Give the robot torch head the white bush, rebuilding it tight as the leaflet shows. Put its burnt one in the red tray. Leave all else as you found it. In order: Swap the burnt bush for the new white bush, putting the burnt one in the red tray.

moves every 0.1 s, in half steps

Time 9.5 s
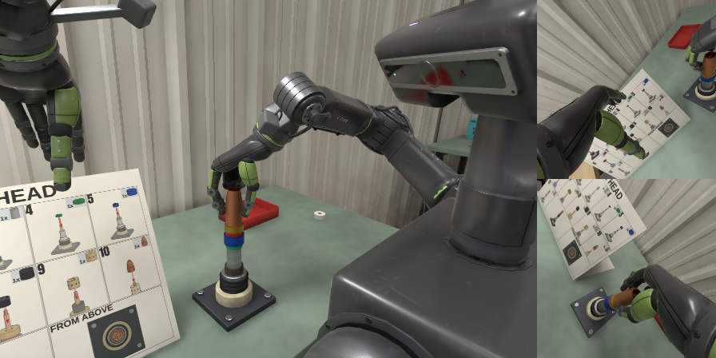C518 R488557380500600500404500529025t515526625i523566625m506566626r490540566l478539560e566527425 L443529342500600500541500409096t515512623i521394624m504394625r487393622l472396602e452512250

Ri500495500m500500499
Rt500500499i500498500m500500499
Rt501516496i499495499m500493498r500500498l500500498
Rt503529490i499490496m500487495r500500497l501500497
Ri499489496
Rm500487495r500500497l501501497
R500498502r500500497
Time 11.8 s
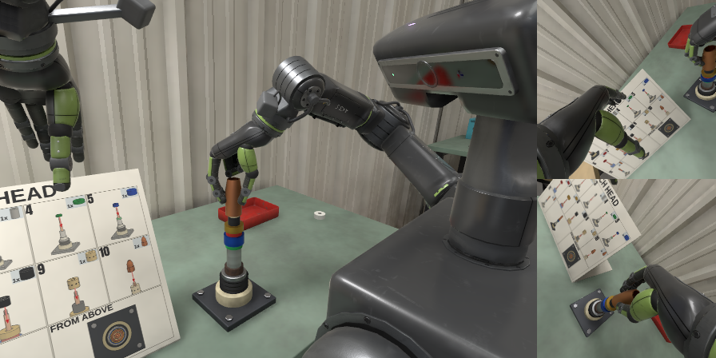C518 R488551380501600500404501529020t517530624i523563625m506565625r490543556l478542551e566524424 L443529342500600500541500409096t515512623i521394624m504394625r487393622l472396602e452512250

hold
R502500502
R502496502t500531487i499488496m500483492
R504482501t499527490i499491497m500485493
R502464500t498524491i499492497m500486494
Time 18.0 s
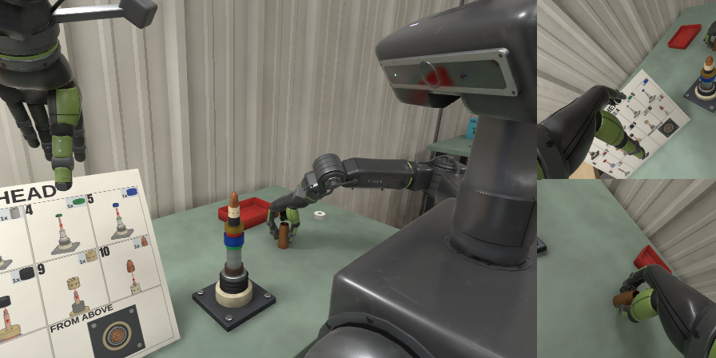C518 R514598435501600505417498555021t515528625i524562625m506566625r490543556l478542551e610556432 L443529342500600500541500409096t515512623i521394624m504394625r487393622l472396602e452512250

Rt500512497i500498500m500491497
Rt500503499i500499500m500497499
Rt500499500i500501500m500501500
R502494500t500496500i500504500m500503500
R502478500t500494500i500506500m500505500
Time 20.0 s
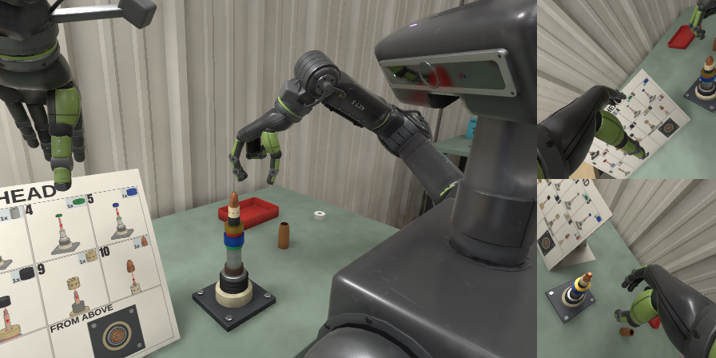C518 R496545397500600501405500532045t515517625i524576625m506576625r490540566l479539559e580529429 L443529342500600500541500409096t515512623i521394624m504394625r487393622l472396602e452512250

R464452424498490500500
R463472420498494502500
R469496434
R480516452
R491536475
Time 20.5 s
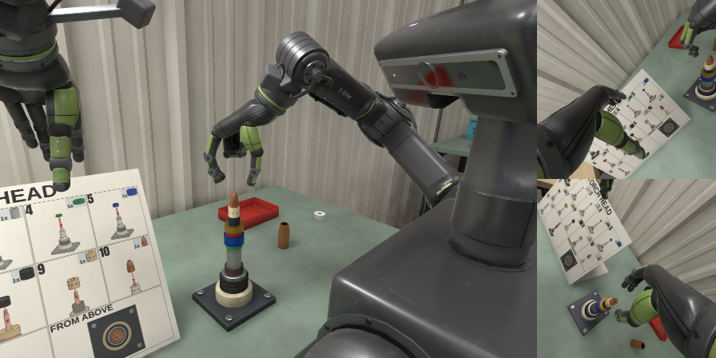C518 R488543380500600500404500529045t515517625i524576625m506576625r490540566l479539559e565522423 L443529342500600500541500409096t515512623i521394624m504394625r487393622l472396602e452512250

R499546492
R502542500
R502532500e503510506
R502516500500498500500
hold
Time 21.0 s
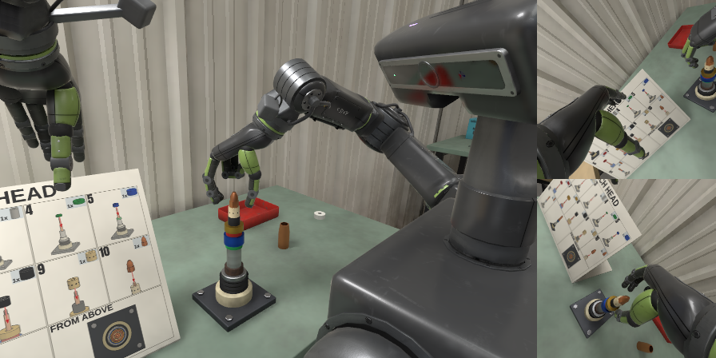C518 R488552380500600500404500528045t515517625i524576625m506576625r490540566l479539559e565525424 L443529342500600500541500409096t515512623i521394624m504394625r487393622l472396602e452512250

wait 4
R504498501
hold
R502498502
R502498502
hold
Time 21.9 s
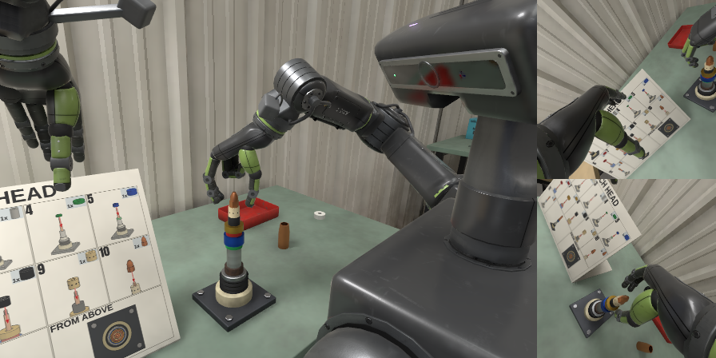C518 R488552380500600500404500528045t515517625i524576625m506576625r490540566l479539559e565525424 L443529342500600500541500409096t515512623i521394624m504394625r487393622l472396602e452512250

R506498501t500507499i500495500m500494500
R523498507t501503499i500500501m500499500
R538498511t501508499i500497500m500497500r500500499l500500499
R528498498t500504500i500495500m500495500r499500500l501500500
R506498481m500495500r500500501
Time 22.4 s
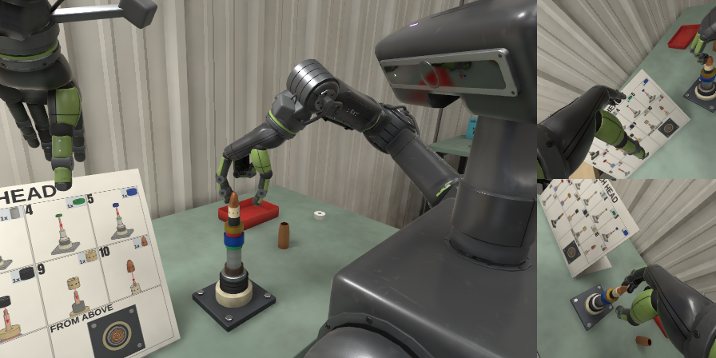C518 R493552381499600500404499529034t515524624i524576626m506571625r490540566l479539559e570526426 L443529342500600500541500409096t515512623i521394624m504394625r487393622l472396602e452512250

R494500469t500502500i500498499m500495500r500500501l500500501
R490500469t500503500i499499499m500496500
R470498484m501499500
R454498502t500503500
R468498520t500503499i500497500m500497498r500500499l501500499
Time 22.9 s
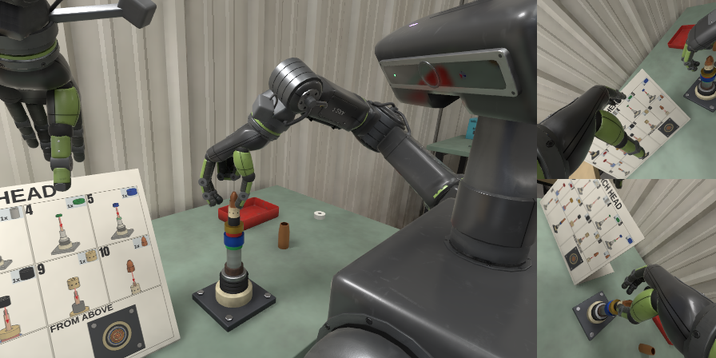C518 R486552377500600500404500528029t515527624i523574625m506569626r490540566l478539560e563525423 L443529342500600500541500409096t515512623i521394624m504394625r487393622l472396602e452512250

R494498531t501509498i500493500m500494498r500500497l501500497
R510498533t500498500i500497500m500497500r500500499l501500500
R517498534t496497500i500496500m500499501r500500501l500500501
R535500520t492499500i500501500m500502501
R550500497t495510498i500497500m500498499r500500499l500500499
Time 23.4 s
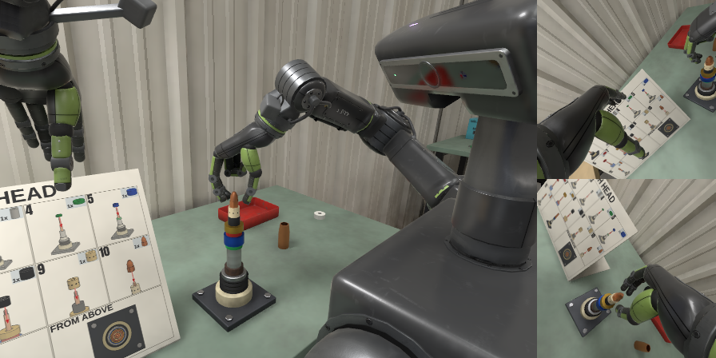C518 R489552383500600500404500528027t516525624i523568625m506566625r490540566l479539560e567527426 L443529342500600500541500409096t515512623i521394624m504394625r487393622l472396602e452512250

R535498477t500515497i499495499m500495498r500500497l500500497
R510496468t500501500i500497500m500499500r500500501l500499500
R497498462t500499500i500495499m500499500r500500501l500500501
R491498463t500502499i500491498m500498499r500501499l500500499
R469498478t501511497i499489497m500495498r500500497l501501497
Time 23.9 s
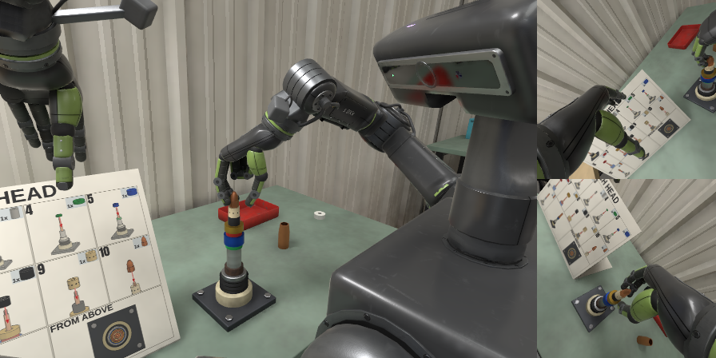C518 R491552379500600501405500531017t516534622i524570625m504562624r490541564l478539558e567525424 L443529343500600500541500409096t515512623i521394624m504394625r487393622l472396602e452512250

R450498490r500500497
R460496499t501508498i499493499m501497500r500500497l501501498
R485498520t499492503i501503502m501506503r500500502l500499502
R505500536t497487504m501507503r500500502
R517500538t495484504
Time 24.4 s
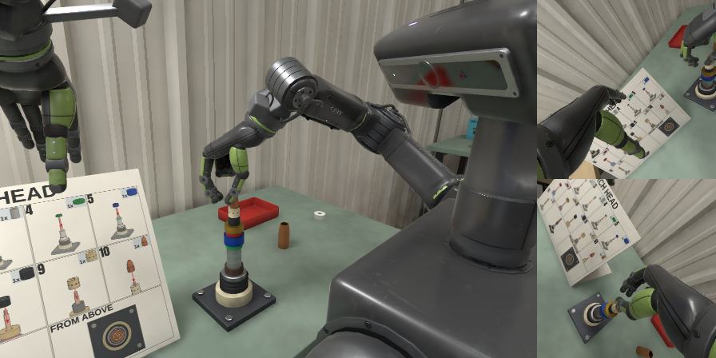C518 R485551381500600500404500528013t526537623i524565625m506564625r490540564l479539558e563526424 L442529341500600501541500409096t515512623i521394624m504394625r487393622l472396602e452512249

R541502523t490483503r500500502l500500502
R559504506t486482503e540496511
R543502488t485487501
R510498470t497502500
R493498461t500507499i499492499
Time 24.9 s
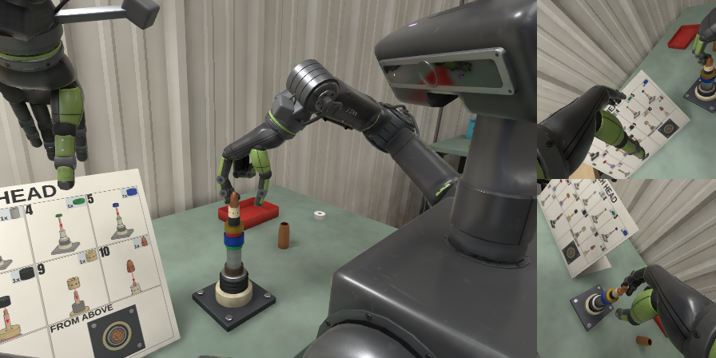C518 R492552380499600500404500529033t513521625i524573627m506565626r490540566l479539559e569525426 L443529343500600500541500409096t515512623i521394624m504394625r487393622l472396602e452512250

R489498461t502508499i499489498
R471498480t502505499i499489498
R453498498i500495499m501494498
R466500519i500501500
R494500531m500499500
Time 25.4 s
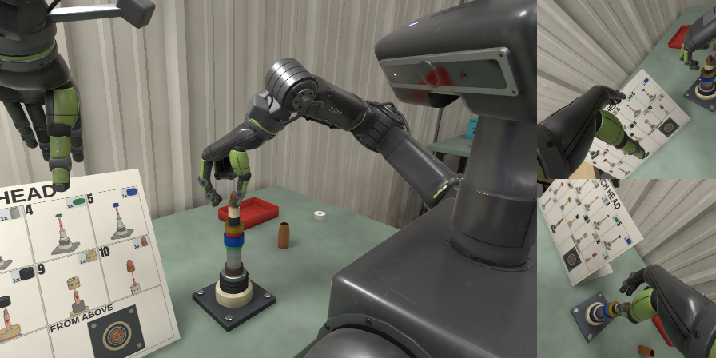C518 R485552379500600500404500528022t517527625i524563625m506565625r490540566l479539559e562525423 L443529341500600500541500409096t515512623i521394624m504394625r487393622l472396602e452512250

R511498535i500503501
R517498534t496502499
R535500518t493504499
R550500493t494506499
R535498475t499501500
